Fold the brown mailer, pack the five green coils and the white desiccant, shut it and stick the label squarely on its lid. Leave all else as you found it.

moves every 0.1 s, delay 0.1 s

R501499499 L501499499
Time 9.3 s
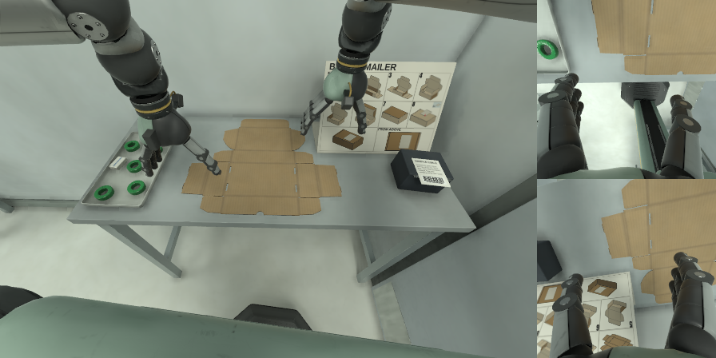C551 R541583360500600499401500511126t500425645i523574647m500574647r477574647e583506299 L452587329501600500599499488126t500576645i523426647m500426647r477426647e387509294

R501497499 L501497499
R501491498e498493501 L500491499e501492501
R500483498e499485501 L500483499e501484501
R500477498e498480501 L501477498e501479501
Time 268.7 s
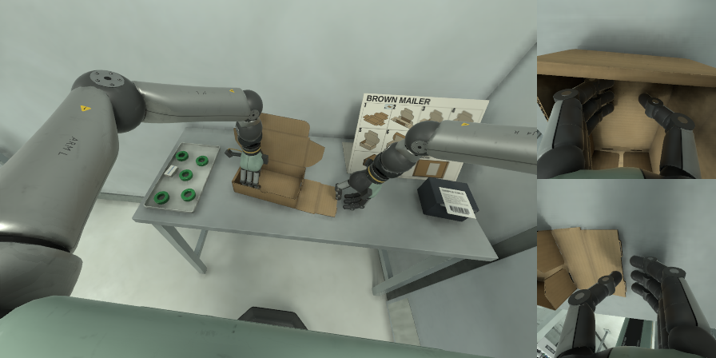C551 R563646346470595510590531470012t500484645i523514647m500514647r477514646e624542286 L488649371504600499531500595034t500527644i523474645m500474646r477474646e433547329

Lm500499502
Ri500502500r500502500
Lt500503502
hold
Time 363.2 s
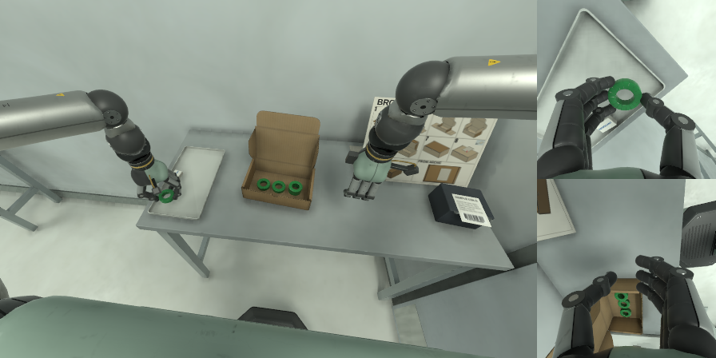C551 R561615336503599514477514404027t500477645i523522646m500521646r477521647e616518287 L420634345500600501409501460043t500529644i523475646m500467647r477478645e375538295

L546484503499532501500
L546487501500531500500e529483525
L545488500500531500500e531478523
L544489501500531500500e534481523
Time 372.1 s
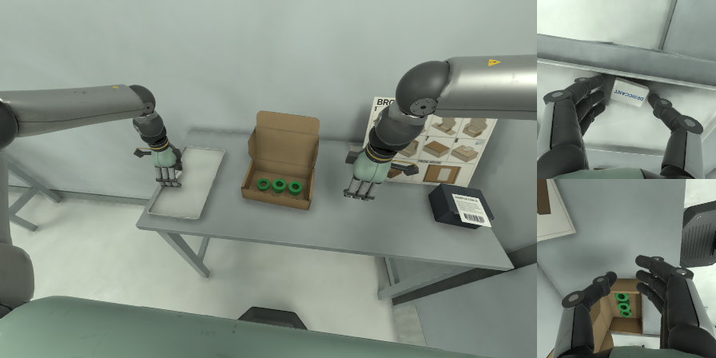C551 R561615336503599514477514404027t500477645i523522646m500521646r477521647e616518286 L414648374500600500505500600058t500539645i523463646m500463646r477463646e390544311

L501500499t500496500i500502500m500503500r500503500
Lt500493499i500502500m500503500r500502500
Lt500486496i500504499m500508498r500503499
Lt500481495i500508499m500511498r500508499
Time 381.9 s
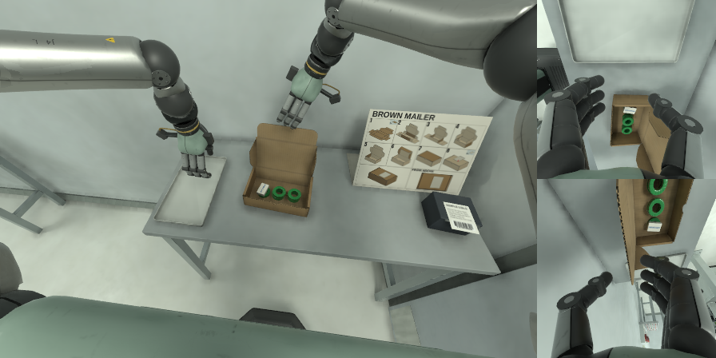C552 R515592385465593510474501404041t500470645i523528647m500528646r477528647e575520308 L452615359503599514519486597064t500542645i523460647m500460646r477460646e394522307

hold
hold
hold
R500500500
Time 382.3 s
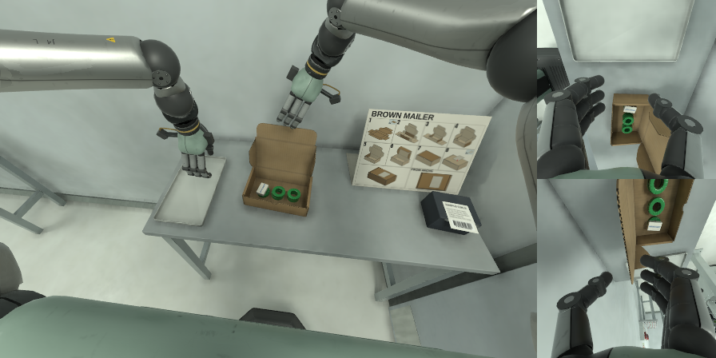C551 R514592385464593511473501404041t500470645i523528647m500528646r477528647e575520308 L452615360503599514519486597064t500542645i523460647m500460646r477460646e393522308

R502500499
R502500498
hold
hold
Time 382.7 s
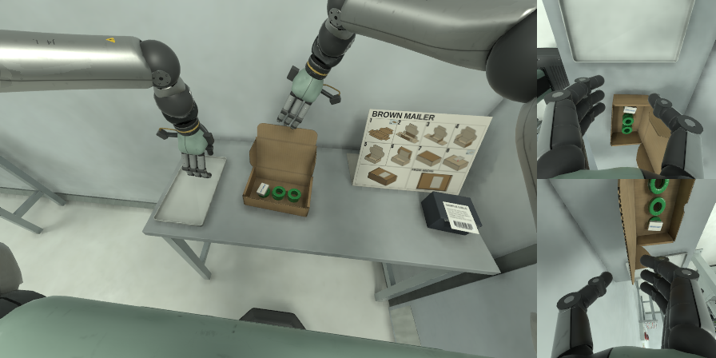C551 R515592385464593511473501404041t500470645i523528647m500528646r477528647e575520308 L452615360503599514519486597064t500542645i523460647m500460646r477460646e394522308

hold
R501507497501500500500t500503500i500497500m500497500r500496500
R501514496t500504500i500495500m500496500r500495500
R502516496501500500500t500504500r500495500
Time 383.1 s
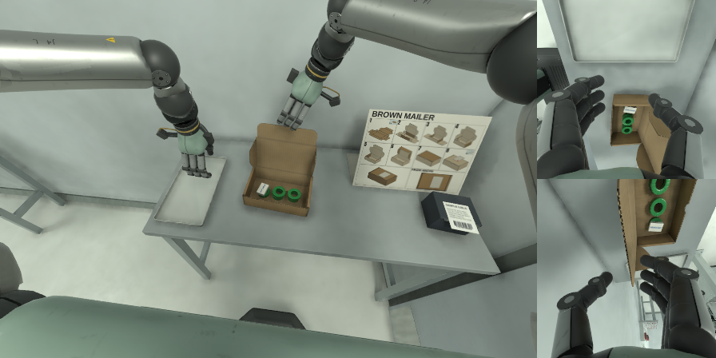C551 R515595385465593512473502404037t500472645i523526646m500526646r477525647e577522308 L452615360503599514519486597064t500542645i523460647m500460646r477460646e394522308

R502516496502500499500t500504500i500495500m500496500r500495500
R501516496t500504500i500495500m500496500r500495500
R500515496501500500500t500504500i500495500r500495500
R501509497t500504500i500495500m500496500r500495500
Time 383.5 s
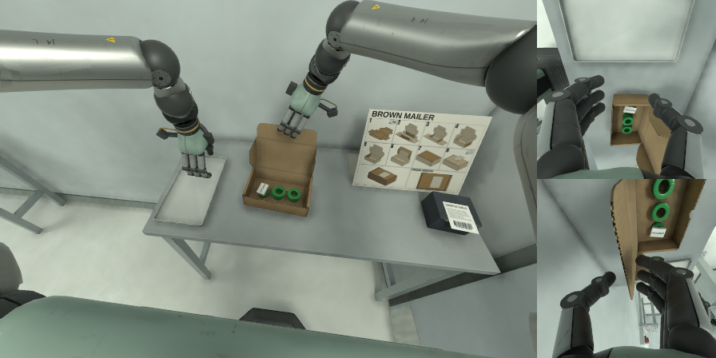C551 R515603384465593513473504404029t500476645i523520646m500522646r477520647e580525309 L452615360503599514519486597064t500542645i523460647m500460646r477460646e394522308

R501502498501500500500t500504500i500495500m500496500r500495500
Rt500504500i500495500r500495500
R501499498t500504500i500495500m500496500r500495500
Rt500504501i500495500m500496501r500495500
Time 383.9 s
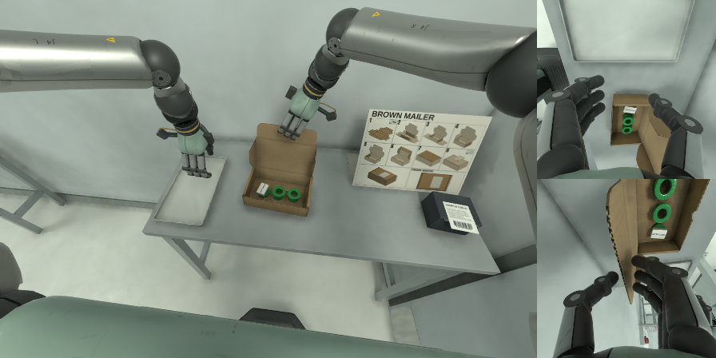C551 R515603384465593514473505404020t500480645i523515647m500518646r477514647e580526309 L452615360503599514519486597064t500542645i523460647m500460646r477460646e394522308

Rt500504501i500495500r500494500
Rt500504500i500495500m500496500r500494500
Rt500505500i500495500m500494500r500494500
Rt500506500i500495500m500494500r500494500
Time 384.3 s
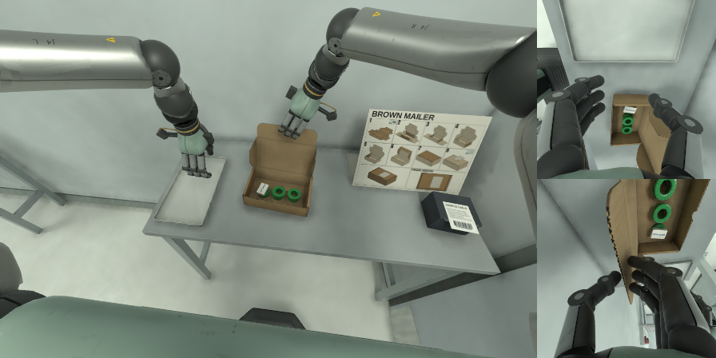C552 R515603384465593514473505404012t500484645i523509647m500514647r477508647e580526309 L452615360503599514519486597064t500542645i523460647m500460646r477460646e394522308

Ri500495500m500495500
R501499498t500505500i500496500m500494500
Rt500501500i500499500m500494500r500499499
R501499498t500507497i500496498m500497499r500495498
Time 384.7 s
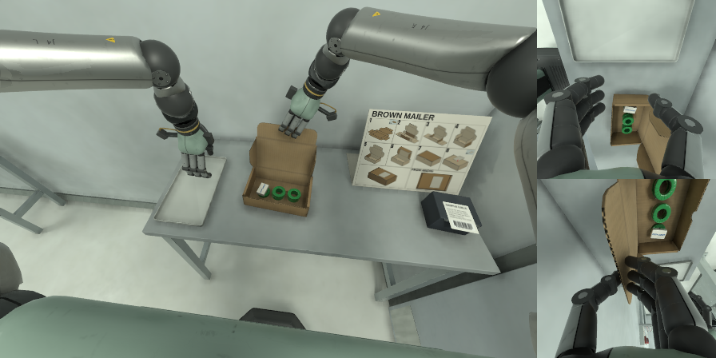C551 R515603384465593514474505404002t500487646i523507647m500507647r477506648e580526309 L452615360503599514519486597064t500542645i523460647m500460646r477460646e394522308

Rt500518491i500490495m500493496r500489495
Rt500528484i500484492m500488493r500483492
Rt500530481i500483491m500487492r500482490
Rt500529482r500482491
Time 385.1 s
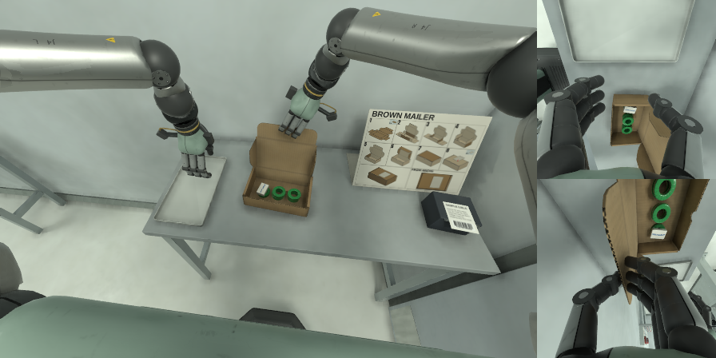C552 R515603384465593514474505404000t500490645i523505646m500505646r477505647e581526309 L452615360503599514519486597064t500542645i523460647m500460646r477460646e394522307

Rm500487494r500481491
R501498495502500500500i500483492m500488494
R499498488506500499500
R498497484508501498500
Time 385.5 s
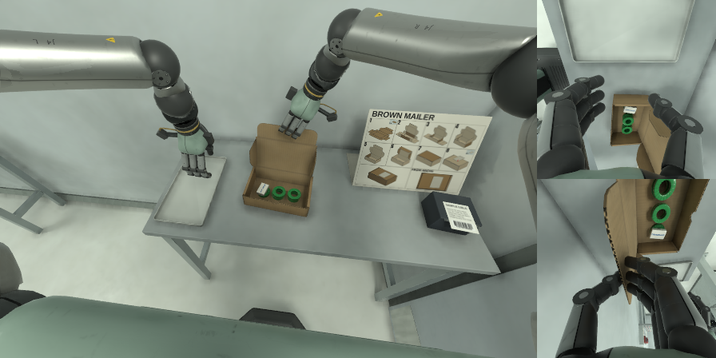C552 R515603382466592517474508404000t500490645i523505646m500505645r477505647e584525307 L452615360503599514519486597064t500542645i523460647m500460646r477460646e394522307

R498497482508501498500
R498498484509499498500e514494493
R498499487510497497500e511494494
R498501492512495496500
